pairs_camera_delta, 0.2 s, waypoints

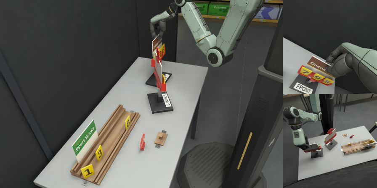R 93 -337 1291, -1 77 64, -87 -33 37, 0, tips 19 45 148, 32 61 149, 8 64 150, -14 52 67. Base. Camera 843, -6 -79 -62

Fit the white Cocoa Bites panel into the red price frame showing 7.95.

position x=+1 y=+4 z=+3 rotation rx=-0.2 ry=-0.1 rz=+0.1 thumb thumb_x=+2 thumb_y=+19 thumb_z=-7 index index_x=-4 index_y=-10 index_z=-5 middle middle_x=-1 middle_y=-8 middle_z=-4 ring ring_x=+0 ring_y=+0 ring_z=+0 | base forward=+0 left=+0 turn_left=+0.0
